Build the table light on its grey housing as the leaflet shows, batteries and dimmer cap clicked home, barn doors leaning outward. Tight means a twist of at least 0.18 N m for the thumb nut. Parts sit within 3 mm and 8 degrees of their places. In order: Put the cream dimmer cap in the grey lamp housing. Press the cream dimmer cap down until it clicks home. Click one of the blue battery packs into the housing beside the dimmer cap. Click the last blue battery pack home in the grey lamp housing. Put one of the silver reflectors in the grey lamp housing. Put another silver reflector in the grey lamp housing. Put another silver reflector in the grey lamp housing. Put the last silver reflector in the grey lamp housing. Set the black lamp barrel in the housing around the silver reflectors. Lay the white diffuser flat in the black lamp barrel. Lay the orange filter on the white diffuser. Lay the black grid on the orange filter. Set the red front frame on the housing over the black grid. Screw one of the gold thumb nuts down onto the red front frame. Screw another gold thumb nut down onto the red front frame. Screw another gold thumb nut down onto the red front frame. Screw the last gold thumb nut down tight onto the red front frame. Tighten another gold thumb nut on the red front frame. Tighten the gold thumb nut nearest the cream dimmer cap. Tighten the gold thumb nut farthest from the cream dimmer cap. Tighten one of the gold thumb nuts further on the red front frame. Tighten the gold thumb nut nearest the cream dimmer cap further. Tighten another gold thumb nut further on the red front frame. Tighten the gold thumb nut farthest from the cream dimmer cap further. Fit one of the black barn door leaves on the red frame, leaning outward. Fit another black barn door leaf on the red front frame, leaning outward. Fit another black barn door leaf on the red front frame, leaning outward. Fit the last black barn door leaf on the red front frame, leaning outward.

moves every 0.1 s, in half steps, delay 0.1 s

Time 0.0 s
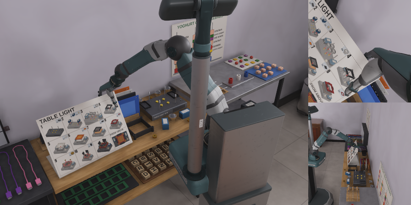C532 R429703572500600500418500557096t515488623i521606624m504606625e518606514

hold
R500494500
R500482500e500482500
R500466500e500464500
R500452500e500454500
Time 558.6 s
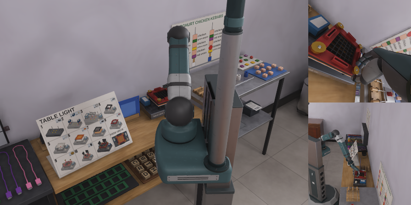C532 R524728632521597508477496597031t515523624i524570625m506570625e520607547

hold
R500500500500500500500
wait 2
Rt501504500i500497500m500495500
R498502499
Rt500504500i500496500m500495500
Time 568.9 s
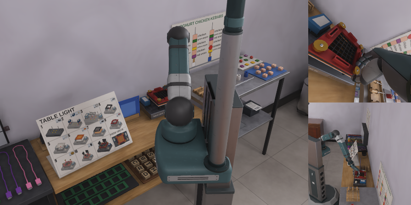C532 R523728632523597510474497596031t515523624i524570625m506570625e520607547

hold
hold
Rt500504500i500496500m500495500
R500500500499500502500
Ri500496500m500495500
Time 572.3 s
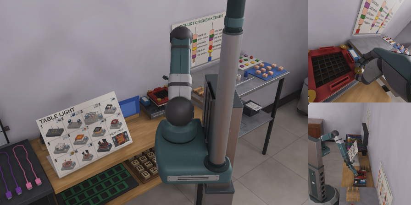C532 R523728632473595514545500589019t507530623i525562624m507566625e523607547

Rt506493501i500506501m500505500
R503500500t506495502m499503500
Rt504498501i499502500m499500500
R500498500
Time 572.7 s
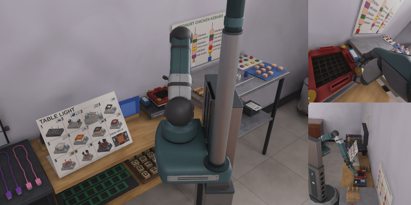C532 R523728632473595514545500589032t514523624i524569625m506571625e523607547

R497492500t501501500
R492484497501494496500
R483478492500484490500
R469476484499472482500
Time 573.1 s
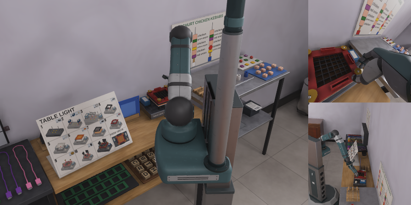C532 R522725631475596513541498591031t514524624i524570625m506570625e522605545

R454480477498460473500
R442488470499450466500
R439490468501446463500
R437492466501444463500
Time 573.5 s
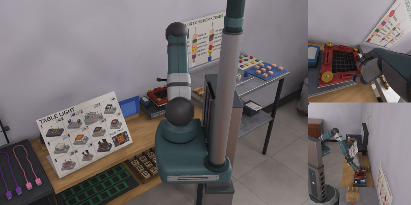C532 R512722626495600508507492599031t515524624i524570625m506570625e517600542

R437492466501444463500
R441496469503446464500
R447502471503450470500
R456508476502460474500
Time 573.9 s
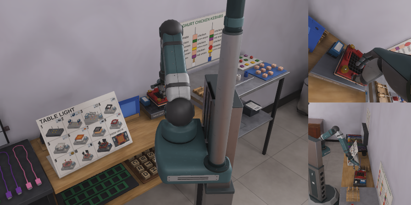C532 R502721620515598511471493595031t515524624i524570625m506570625e512597539

R469510484502476484500
R485510491501488493500
R492508497
hold
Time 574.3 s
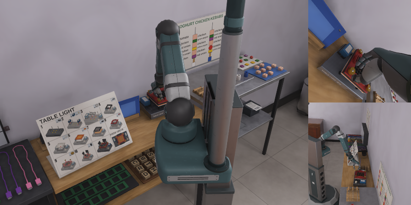C532 R498723617523596516455496589031t515524624i524570625m506570625e508597539

hold
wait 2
R500510500
R500518500
R500522500
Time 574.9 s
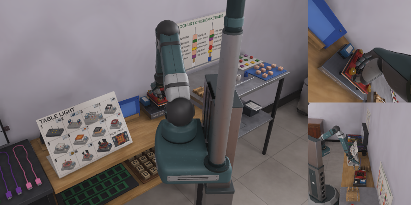C532 R497724617523596515455496589031t515524624i524570625m506570625e508598540

R500518500
R500512500
hold
hold
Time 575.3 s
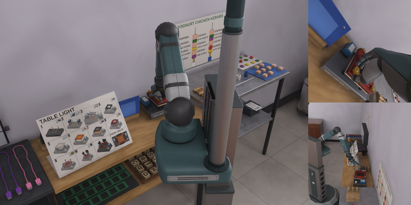C532 R497728617523596515455496589031t515524624i524570625m506570625e508601542

R498500499
hold
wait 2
R501500498498500499500t501505500i500496500m500495500
hold
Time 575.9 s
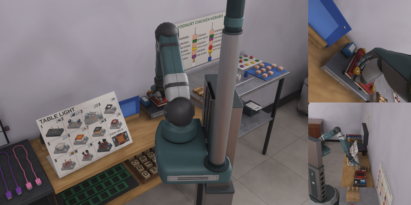C532 R497728617522596515455496589030t515524624i524570625m506570625e508601542

Rt500505500i500496500m500495500
R502500501499502502500t500504500i500496500m500499500
R502500501495512509500t500504500i500496500
R502500501492522517500t500499500i500501500m500498499
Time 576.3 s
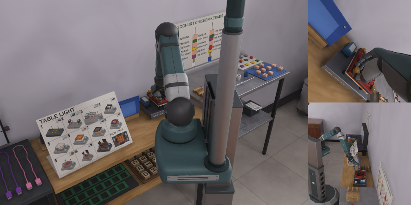C532 R497728617522596514455497589021t515529624i524565625m506566626e508601542

R502500501491528521500t501512496i499495498m500492497
R502500501491528521500t503524491i498488496m499486495
R502500501494528521500t503525490
R502500501496530522500t504523491m500487495
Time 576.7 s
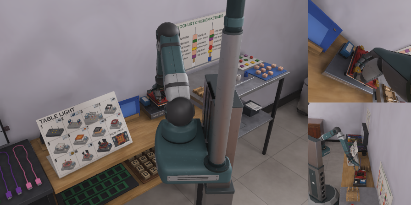C532 R497728617511599505472498596017t514532624i524563625m506565625e508601542

R503500502496530522500t506526489i498489496m500486494
R503500502497530520500t508529487i498487495m500484493
R503500500498530522500t510531486
R503500500498530522500
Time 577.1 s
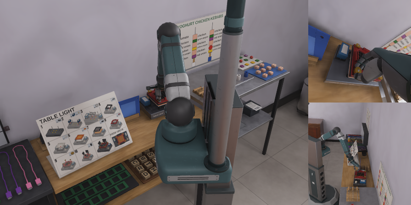C532 R497728617496600502494498600016t510532623i524562624m506564625e509601542

R503500500501528521500
R502500501503528522500
R502500501503528522500t515530487i497487495m498482492
R502502501502526520500
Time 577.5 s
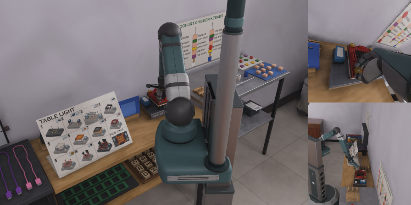C532 R497728617481598504515498599015t507533622i524561624m507565625e510601543

R500502500502518514500
Rt517531486m500483493
R499502502500502503500
hold
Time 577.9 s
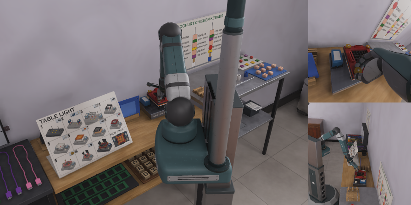C532 R497728617472596509527499596015t509533623i523562625m506564624e511601543

hold
R499500502500500500500
hold
R497500500
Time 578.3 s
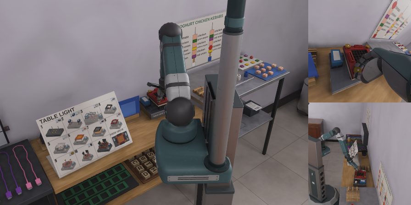C532 R498728617472596509528499596016t512532623i523563625m507564624e511601543

hold
Rt512527488i498487495m498486494
Rt505512496i499494498m499494498
Rt500499500i500501500m501501500
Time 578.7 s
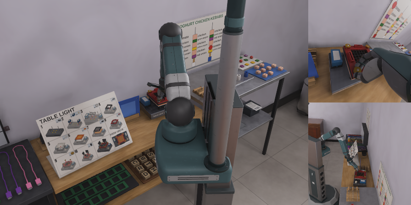C532 R497728617472596509528499596016t513532623i524563625m506564624e511601543

Rt500497500i500503500m501503500
Rt500496500i500504500m501505500
Rt502493500i500506500m500506500
Rt502494501i500503501m500506501
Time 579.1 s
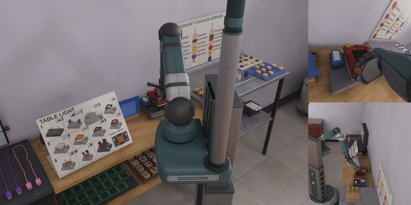C532 R497728617472596509528499596023t512529623i524566625m507567624e511601543

Rt502497501
Rm499504501
R497500500501496496500m499503501
R496500502502490491500t501500500
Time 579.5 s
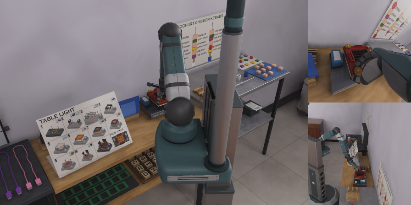C532 R497728617472596509527499596032t514524624i524569626m506572625e511601543

R496500502502478484500
R496500502502468474500m500501501
R496498499505460468500m500497500
R496498499504456465500i500501500m500496500
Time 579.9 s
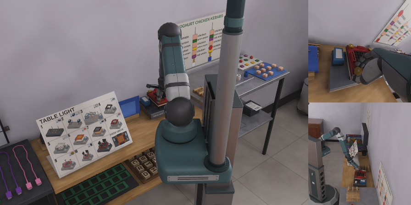C532 R497728617485599507509495599033t515524624i524569626m506574626e510601543

R497500498505456464500
R497500498505456464500
R497498498504458465500
R496498499505460468500
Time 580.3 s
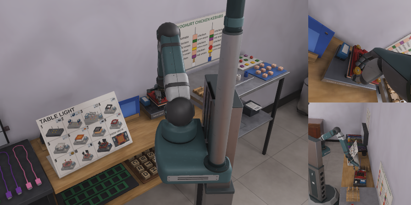C532 R497728617509599510475493597031t515524624i524570626m506570626e509601542

R496500499504468475500
R497500498502480484500
R500500497501490493500
R500500500500496497500
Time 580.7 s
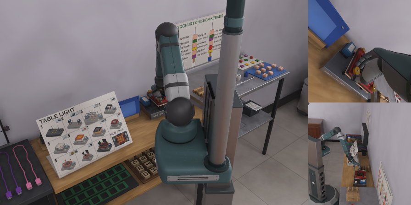C532 R497728617521597515456496590031t515524624i524570626m506570626e508601542

R500500500
R500500500500500500500
hold
hold
R500502500t500505500i500493500m501494500
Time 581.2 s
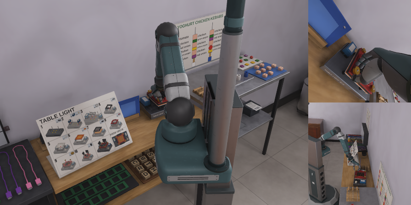C532 R497728617523596515455497589031t515524624i524570626m506570626e508601542

R500502500498500499500
Ri500493499m500494499
R500502500499502502500t500504500i500493499m500494499
R502500501495512509500t500504500i500498500m500499500
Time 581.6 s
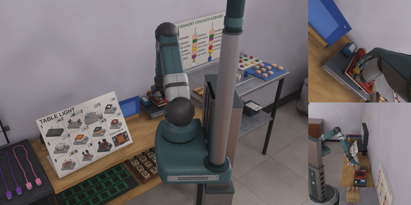C532 R497728617523596515455497589021t515528624i524564626m507565626e508601542

R504500501492522517500t501506498i499496499m500497499
R504500501491528521500t502519494i498491497m499491496
R503500502491528521500t504528488i498485494m499485493
R503500502494528521500t504530487i498484493m499484492
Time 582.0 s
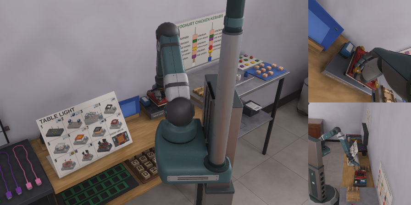C532 R497728617511599505472498596016t514531624i524562625m506564625e509601542

R504500501494528521500t504526490i498486495m499486494
R504500501496530522500t504529488i497486495m499484493
R504500501497530520500t506530487
R506500499498528522500
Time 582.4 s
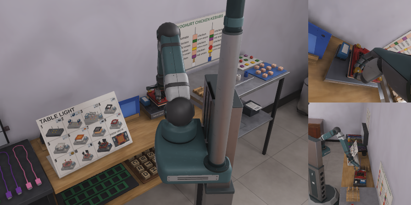C532 R497728617497600502493498600015t512531623i524559625m507564625e509601542

R506500499500528520500
R506500499501530521500t509530487m498482492
R506502499501530521500
R506502499501528521500t512530487
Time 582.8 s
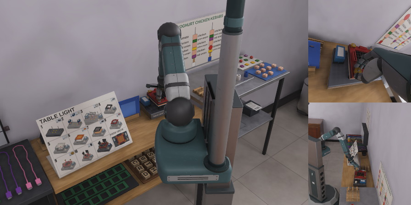C532 R497728617484599504511498599014t510532623i524559625m507565625e510601542

R506502499502526520500
R504502498502518514500
Rt513530487i496487494
hold
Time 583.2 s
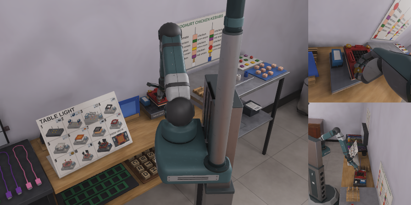C532 R497728617473596508526499597014t510533623i525559625m507565625e511601543

hold
Rt514530487i497486494
hold
hold
